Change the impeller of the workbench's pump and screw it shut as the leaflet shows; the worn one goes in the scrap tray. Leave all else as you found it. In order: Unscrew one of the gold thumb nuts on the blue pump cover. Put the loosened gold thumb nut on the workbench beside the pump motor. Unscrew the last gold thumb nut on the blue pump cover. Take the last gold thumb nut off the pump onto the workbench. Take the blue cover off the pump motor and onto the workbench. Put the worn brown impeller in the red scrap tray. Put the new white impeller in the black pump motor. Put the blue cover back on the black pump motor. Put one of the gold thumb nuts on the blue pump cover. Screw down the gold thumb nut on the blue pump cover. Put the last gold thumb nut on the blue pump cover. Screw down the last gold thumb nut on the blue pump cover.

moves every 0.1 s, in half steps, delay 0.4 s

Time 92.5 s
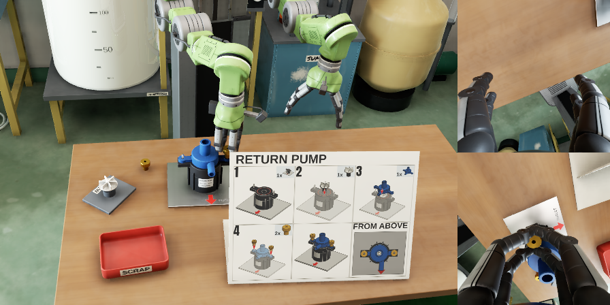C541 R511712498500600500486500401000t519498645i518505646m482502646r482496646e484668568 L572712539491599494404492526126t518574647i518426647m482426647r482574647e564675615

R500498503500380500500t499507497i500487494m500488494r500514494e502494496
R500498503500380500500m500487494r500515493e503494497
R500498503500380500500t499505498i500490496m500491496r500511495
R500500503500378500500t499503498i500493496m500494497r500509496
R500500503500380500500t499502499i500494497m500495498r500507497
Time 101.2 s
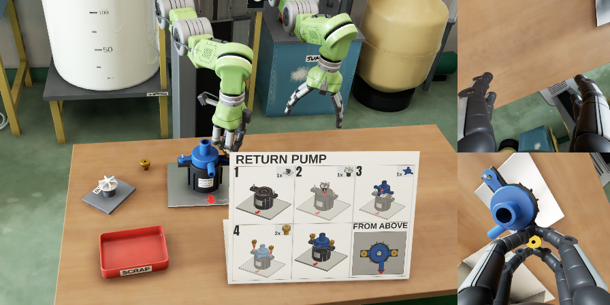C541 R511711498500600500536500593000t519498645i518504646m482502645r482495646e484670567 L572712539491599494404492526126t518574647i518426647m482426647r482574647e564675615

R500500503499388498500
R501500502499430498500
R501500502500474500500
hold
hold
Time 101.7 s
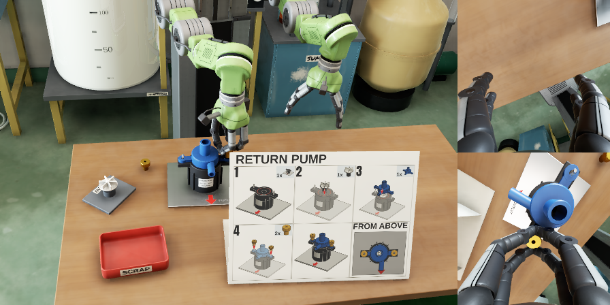C541 R511711498499600500431499573000t519499645i518505646m482502645r482495646e484671566 L572712539491599494404492526126t518574647i518426647m482426647r482574647e564675614

R500498503t499505498i500487494m500490495r500511495
R500496503t499498500i500496497m500498498r500503498
R500492503t499491501i500506499m500508500r500494500
R500488503500508500500t499488502i500509501m500512502r500491501
R501486502500550500500t499488502i500510501m500512502r500490501
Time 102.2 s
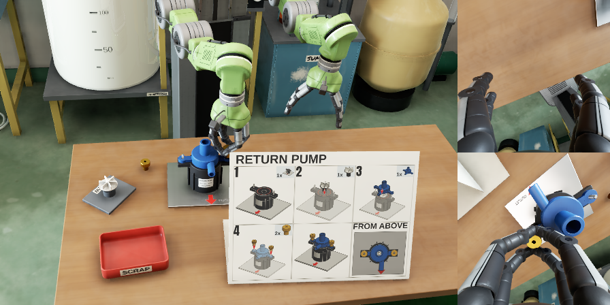C541 R511711498500600500412500547000t519498645i518505646m482502645r482496646e485672566 L572712539491599494404492526126t518574647i518426647m482426647r482574647e564675614

R500486503498596501500t500492501i500508501m500510502r500491501
R500492503498616501500t500498500i500504500m500504500r500497500
R500496503500618500500t500501500i500501500m500501500
R498500501500618500500i500499500m500498500
R498500501500620500500r500501500
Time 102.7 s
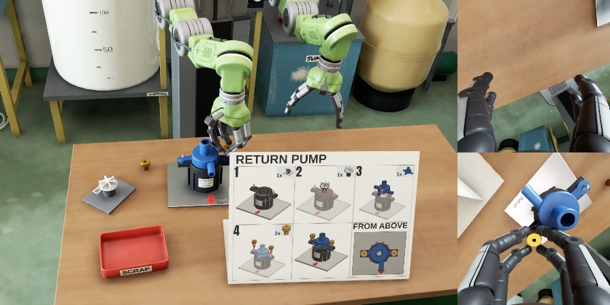C541 R511709498499600500435500576012t518485647i518514646m482514647r482486646e484669567 L572712539491599494404492526126t518574647i518426647m482426647r482574647e564675615

R500498503500620500500
R500498503500620500500e498482501 Le500502497
R500498503500620500500e499496498
R498498501500620500500e500500497
R498498501500620500500
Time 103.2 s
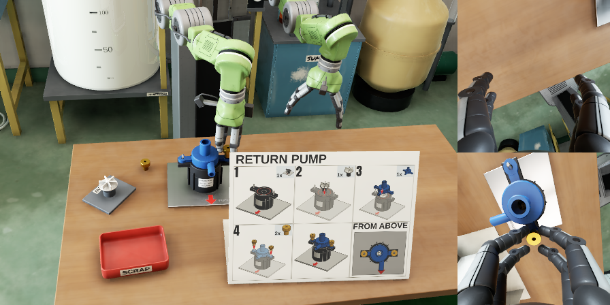C541 R511709498500600501529500596012t518486647i518514646m482514647r482485646e484663568 L572712539491599494404492526126t518574647i518426647m482426647r482574647e564675615

R500498503500620500500e502498499
R500498503500620500500e502510496 Le502496499
R500498503500620500500e502508496
R500498503500620500500
R500500503500620500500e502496499
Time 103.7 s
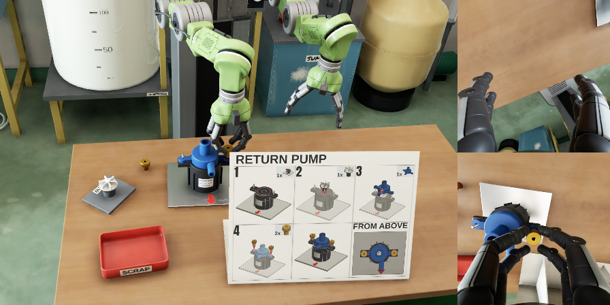C541 R511709498500600500600500504012t518486647i518514646m482514647r482486646e484660568 L572712539491599494404492526126t518574647i518426647m482426647r482574647e564675614

R500498503500620500500e500502497
R500498503500620500500e500502497
R500498503500620500500e500498497
R500500503500620500500e500500497
R500498503500620500500e500504497
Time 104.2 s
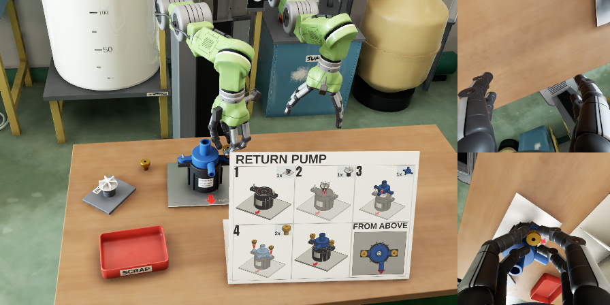C541 R511709498500600500547500412012t518486647i518514646m482514647r482486646e484661568 L572712539491599494404492526126t518574647i518426647m482426647r482574647e564675615

R500498503500620500500e500504497
R498504501498620501500e502502499
R498510501498620501500e500504500
R500512503500620500500e500502500
R498508504500612500500e500498500
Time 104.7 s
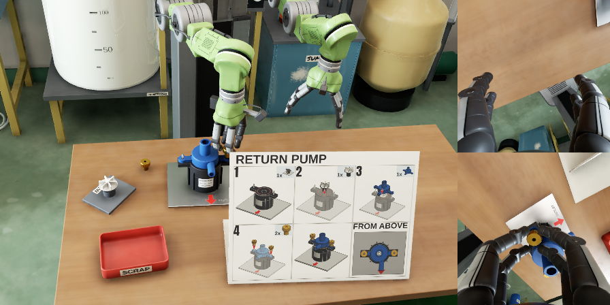C541 R512709498500600500450501413012t518486647i518514646m482514647r482486646e484661568 L572712539491599494404492526126t518574647i518426647m482426647r482574647e564675615

R500502503500572500500e500496500
R500500503499526498500
hold
hold
Rt500503500i500498500m500497500r500502500
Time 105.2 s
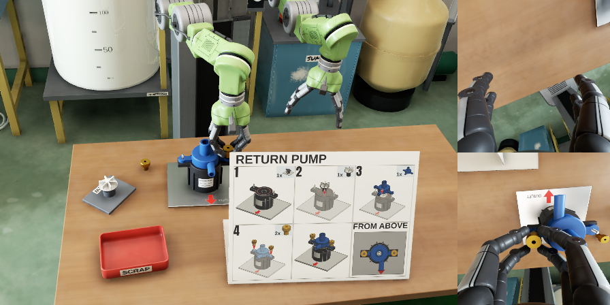C541 R511711498500600500400500500012t518486647i518514646m482513647r482486646e484661569 L572712539491599494404492526126t518574647i518426647m482426647r482574647e564675615

Rt500505500i500495500m500495500r500504500
Rt500505500m500494500r500504500
Rt500505500i500495500m500494500r500505500
Rt500505500i500495500m500494500r500505500
Rt500505500i500495500m500495499r500505500
R500498503500492500500i500495500r500505500
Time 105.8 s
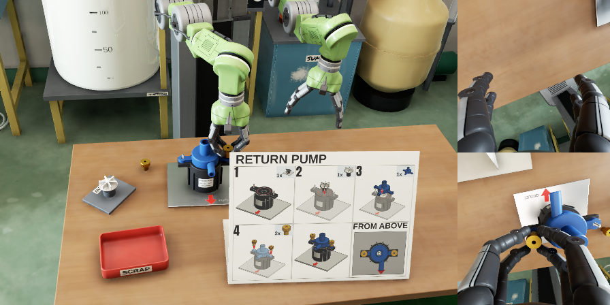C541 R511712498500600500400500505008t518489647i518513646m482511647r482487646e483661569 L572712539491599494404492526126t518574647i518426647m482426647r482574647e564675615

R500498503500450500500t500506497i500493497m500491496r500507497
R500498503500406500500t500509496i500489495m500487494r500511495
R500498503500384500500t500510495i500486493m500486493r500513493
R500498503498380501500t500512494i500483491m500483491r500516492
R501498502500380500500i500483492e504526492 Le500498497
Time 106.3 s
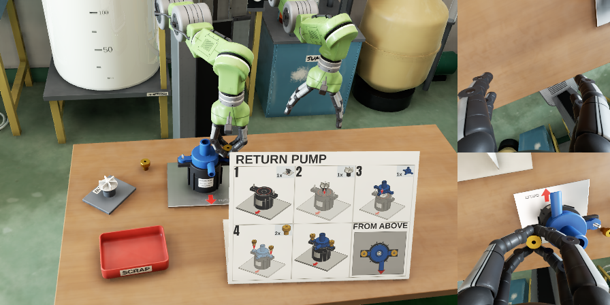C541 R511711498500600500400500498000t519494648i518508648m482507648r482493647e483661569 L572712539491599494404492526126t518574647i518426647m482426647r482574647e564675615

R501498502500380500500
R500498500500380500500m500484492
R501498502500380500500
R500498503500380500500t499511495
R500498503500380500500e502502496
